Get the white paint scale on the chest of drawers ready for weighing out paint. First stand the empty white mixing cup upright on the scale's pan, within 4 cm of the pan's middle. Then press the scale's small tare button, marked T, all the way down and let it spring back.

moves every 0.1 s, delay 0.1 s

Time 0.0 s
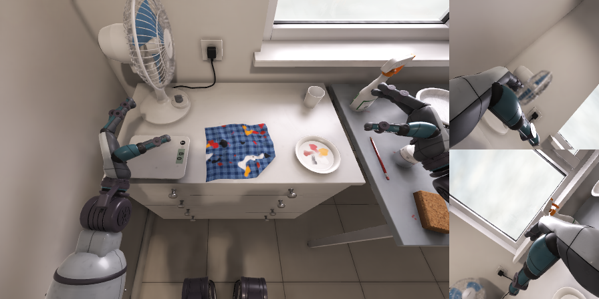C559 R600590337413500550550492586119t521486652i530630654m506630655e657580179 L446598332566494574572532438119t521513652i530370654m506370654e420640166

hold
R500502504499501499500t500503501i500497501m500496500
R499504510497503497500t500507501i500493501m500493500
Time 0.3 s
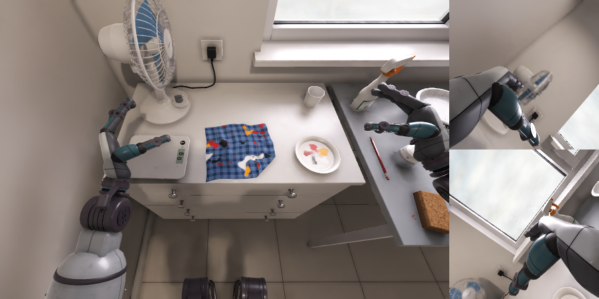C559 R600590337413500550550493586119t521486652i530630654m506630655e657580179 L446598332566494574572532438119t521513652i530370654m506370654e420640166

R498506516494506494500t500510501i500490501m500490500
R498507519492508492500t500511501i500489500m500489500
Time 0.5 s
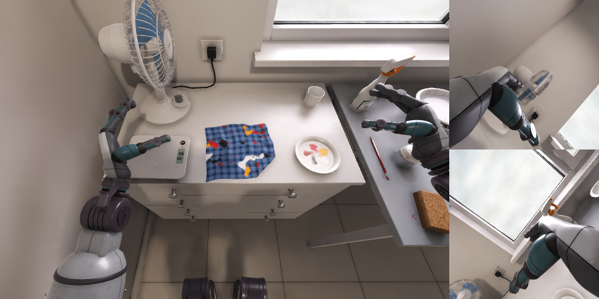C559 R600591340415504552552493585113t521491653i530624655m506625654e657581180 L446598332566494574572532438119t521513652i530370654m506370654e420640166

R498509522491510490500t500504500m500496500
R497511525489511488500t500507501i500497500m500498500
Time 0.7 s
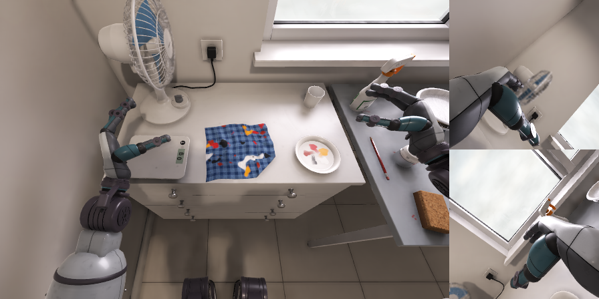C559 R599593344418512557556495582099t521498653i530617655m506618654e657582182 L446598332566494574572532438119t521513652i530370654m506370654e420640166

R496511527488511487500t500500499m500499500
R496512528488512487500t500503500i500498500m500495500e503512533
